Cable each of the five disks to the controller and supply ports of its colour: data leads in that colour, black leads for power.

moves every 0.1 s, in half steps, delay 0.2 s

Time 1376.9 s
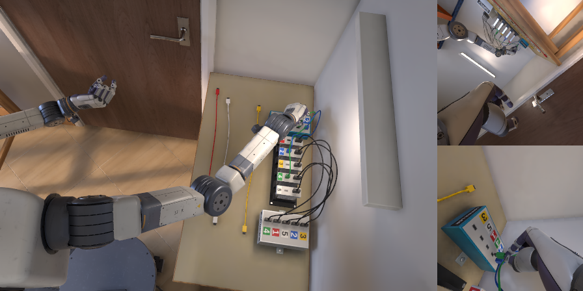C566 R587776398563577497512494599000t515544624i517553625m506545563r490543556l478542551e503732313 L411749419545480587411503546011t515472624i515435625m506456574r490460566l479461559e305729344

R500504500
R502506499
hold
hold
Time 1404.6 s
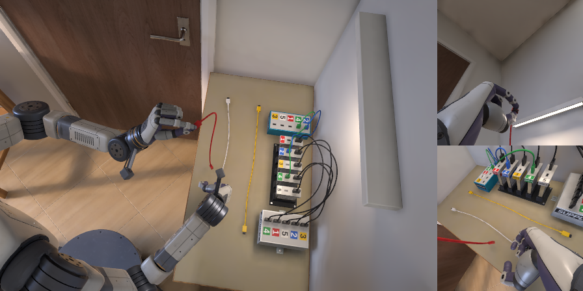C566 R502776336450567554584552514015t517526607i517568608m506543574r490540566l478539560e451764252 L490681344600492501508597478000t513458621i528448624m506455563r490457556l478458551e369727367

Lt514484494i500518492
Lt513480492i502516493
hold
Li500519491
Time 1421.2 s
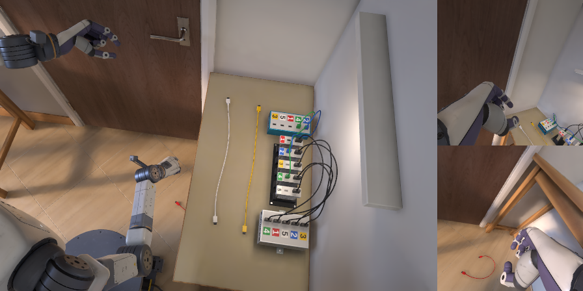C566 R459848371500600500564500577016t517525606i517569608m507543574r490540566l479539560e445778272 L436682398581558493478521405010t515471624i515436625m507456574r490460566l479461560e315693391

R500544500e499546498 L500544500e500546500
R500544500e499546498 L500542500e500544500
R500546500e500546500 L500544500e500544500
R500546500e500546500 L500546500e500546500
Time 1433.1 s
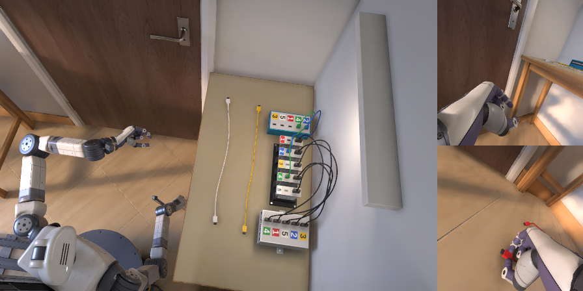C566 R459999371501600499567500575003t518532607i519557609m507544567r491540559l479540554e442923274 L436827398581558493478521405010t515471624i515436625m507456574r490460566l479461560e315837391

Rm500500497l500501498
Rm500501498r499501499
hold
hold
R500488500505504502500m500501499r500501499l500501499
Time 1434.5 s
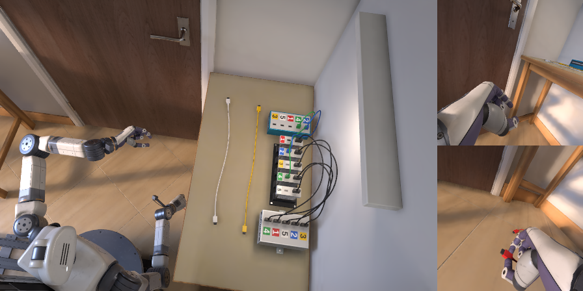C566 R459981372493597525577489563004t518532608i519557609m507545562r490542556l478542551e448923261 L436827398581558493478521405010t515471624i515436625m507456574r490460566l479461560e315837391

R500418504532514516500
R501418504532514516500
R501418504532512516500
R500418506530512516500e489502478
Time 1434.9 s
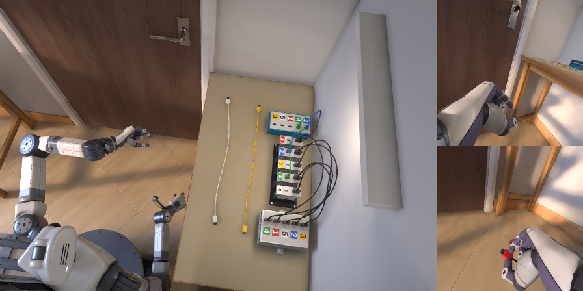C566 R458965374487588546584485552004t518532608i519557609m507545562r490542556l478542551e446924254 L436827398581558493478521405010t515471624i515436625m507456574r490460566l479461560e315837391

R500418506530510516500
R502414506530510516500
R500416504530508516500
R500416506530508516500e489504494
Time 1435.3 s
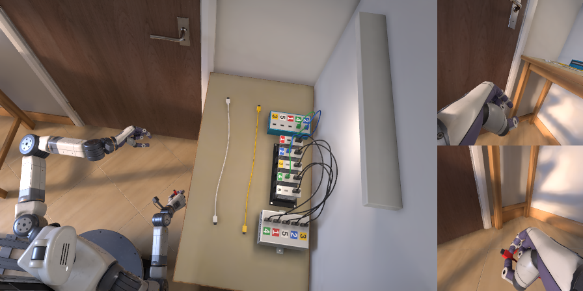C566 R458948376483574565589484542004t518532608i519557609m507545562r490542556l478542551e443925250 L436827398581558493478521405010t515471624i515436625m507456574r490460566l479461560e315837391

R500414506531506518500e509498496
R500414506528506517500e516498498
R498414507528504517500e505498502
R499418509528504517500e492502507
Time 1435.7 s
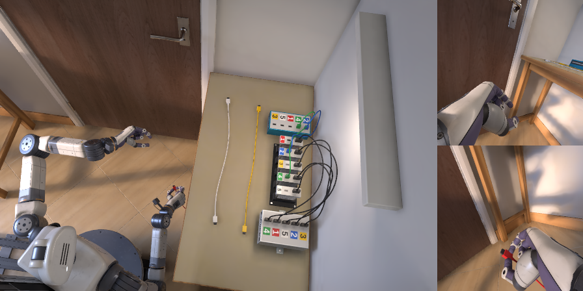C566 R458929377479557580593487534004t518532608i519557609m507545562r490542556l478542551e444925249 L436827398581558493478521405010t515471624i515436625m507456574r490460566l479461560e315837391

R501418508528504517500t499512491r500501500e497500508
R500422506525502516500e514498509
R500428506525500514500e515498511
R500436506523500515500e504500511
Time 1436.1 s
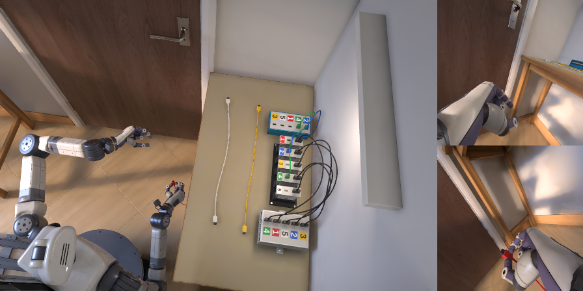C566 R458912379476538589595492529004t518532607i519557609m507545562r490543556l478542551e444925251 L436827398581558493478521405010t515471624i515436625m507456574r490460566l479461560e315837391

R500440506520500514500
R500446506517500511500
R500454504514500509500e509498512
R501462504514500508500e523494508
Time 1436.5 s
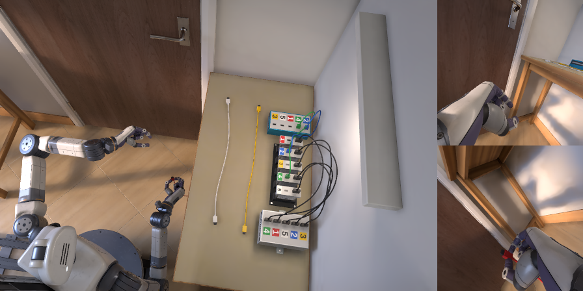C566 R458898380473522594596496528004t517532607i519557609m507545562r490543556l478542551e444925254 L436827398581558493478521405010t515471624i515436625m507456574r490460566l479461560e315837391

R501470502511500506500e519496505
R499476503508500505500e505498507
R501484502e498500505
R500494500
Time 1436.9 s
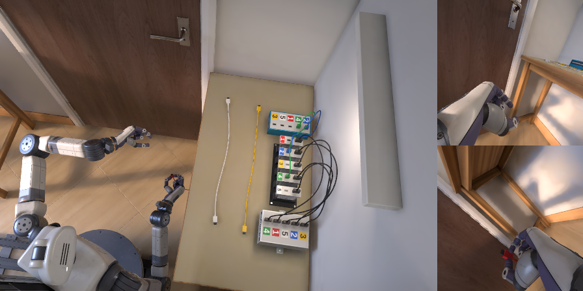C566 R458891381472512595596499528004t517532607i519557609m507545562r490543556l478542551e447924255 L436827398581558493478521405010t515471624i515436625m507456574r490460566l479461560e315837391

R500500500
hold
hold
R500498500 L500498500
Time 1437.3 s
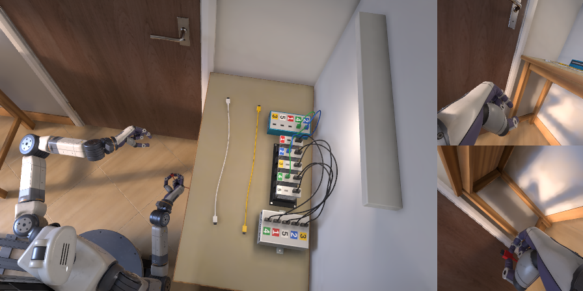C566 R458889381472511595596499528004t517532607i519557609m507545562r490543556l478542551e447924256 L436827398581558493478521405010t515471624i515436625m507456574r490460566l479461560e315837391

R500494500 L500494500
R500488500e502486499 L500486500e500486500
R500480500e501476497 L500480500e498478501
R500472500e499468498 L500472500e498470501
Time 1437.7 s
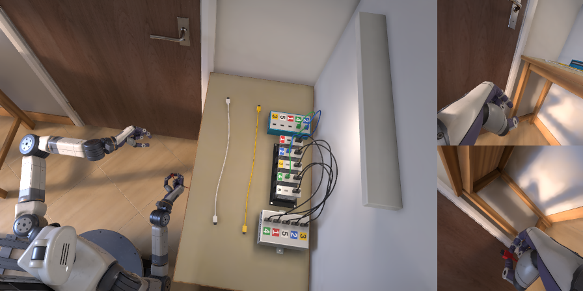C566 R458888381472511595596499528004t517532607i519557609m507545562r490543556l478542551e447923256 L436826398581558493478521405010t515471624i515436625m507456574r490460566l479461560e315836391

R500468500e499466498 L500470500e500466500
R500462500e499460498 L500460500e500460500
R500454500e500456500 L500452500e500454500
R500448500e501454502 L500448500e500452500
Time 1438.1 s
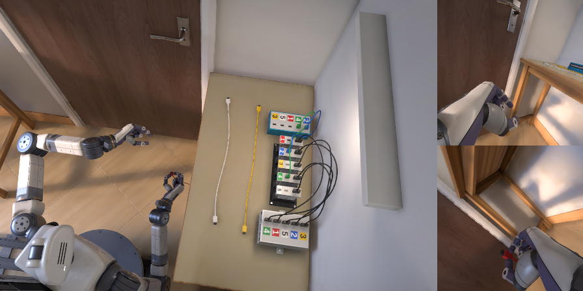C566 R458882381472511595596499528004t517532607i519557609m507545562r490543556l478542551e447916256 L436820398581558493478521405010t515471624i515436625m507456574r490460566l479461560e315829391

R500442500e504454505 L500444500e502448499
R500448500e503454503 L500448500e500452500
R500452500e503454501 L500452500e500454500
R500456500e499456498 L500458500e500458500
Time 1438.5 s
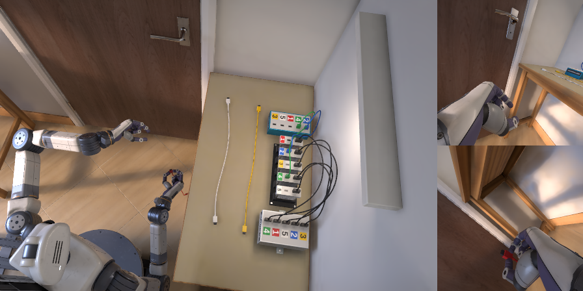C566 R458872381472511595596499528004t517532607i519557609m507545562r490543556l478542551e447907257 L436809398581558493478521405010t515471624i515436625m507456574r490460566l479461560e315818391

R500456500e499456498 L500456500e500456500
R500456500e500456500 L500456500e500456500
R500456500e500456500 L500454500e500454500
R500456500e500456500 L500456500e500456500
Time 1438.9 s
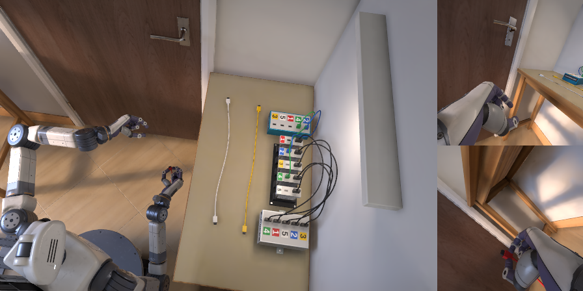C566 R458863381472511595596499528004t517532607i519557609m507545562r490543556l478542551e447898256 L436800398581558493478521405010t515471624i515436625m507456574r490460566l479461560e315810391

R500458500e499456498 L500458500e500458500
R500456500e500456500 L500456500e500456500
R500456500e500456500 L500454500e500456500
R500456500e500458500 L499458498e500458500
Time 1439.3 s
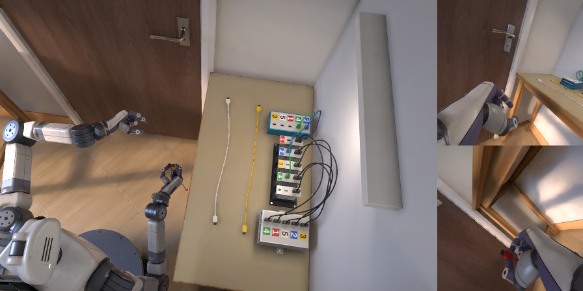C566 R458854381472511595596499528004t516532607i519557609m507545562r490543556l478542551e447889256 L436792398581558493478521405010t515471624i515436625m507456574r490460566l479461560e315801391

R500458500e499458498 L500460500e500458500
R500458500e499456498 L500458500e500456500
R500454500e500454500 L500454500e500454500
R500454500e500454500 L500454500e500454500
